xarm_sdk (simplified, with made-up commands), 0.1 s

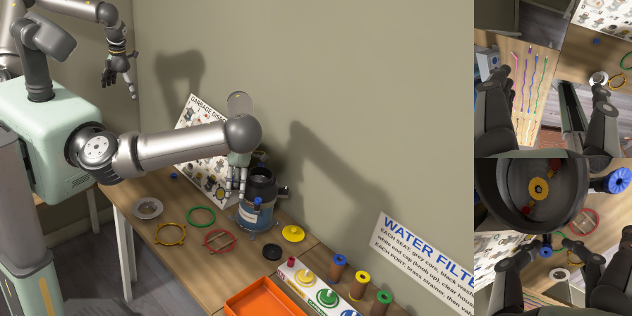R 525 -314 200, 1 1 -100, -82 -58 -1, 32, tips 0 -28 146, 23 102 129, 0 22 147, -23 103 129. L 477 236 348, -1 0 -100, 0 -100 0, 126, tips 0 76 145, 23 -74 147, 0 -74 147, -23 -74 147. Base. Camera -437 -1033 1201, 64 48 -60, 64 -76 7
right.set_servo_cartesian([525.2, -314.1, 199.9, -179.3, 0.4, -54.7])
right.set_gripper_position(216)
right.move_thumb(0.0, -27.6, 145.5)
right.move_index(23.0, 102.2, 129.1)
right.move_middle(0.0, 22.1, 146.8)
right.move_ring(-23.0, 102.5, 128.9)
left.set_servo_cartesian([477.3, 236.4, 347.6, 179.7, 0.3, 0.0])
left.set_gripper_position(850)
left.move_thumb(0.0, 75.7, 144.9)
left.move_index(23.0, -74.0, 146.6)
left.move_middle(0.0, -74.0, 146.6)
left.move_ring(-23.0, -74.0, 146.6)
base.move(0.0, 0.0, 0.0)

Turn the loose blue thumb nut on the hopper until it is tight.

right.set_servo_cartesian([545.4, -296.4, 200.0, -179.5, 0.3, -54.7])
right.set_gripper_position(166)
right.move_thumb(0.0, -20.2, 144.0)
right.move_index(23.0, 102.0, 129.1)
right.move_middle(0.0, 21.7, 146.1)
right.move_ring(-23.0, 102.1, 129.4)
left.set_servo_cartesian([476.1, 235.1, 348.7, 179.7, 0.3, 0.0])
base.move(0.0, -0.1, 0.0)
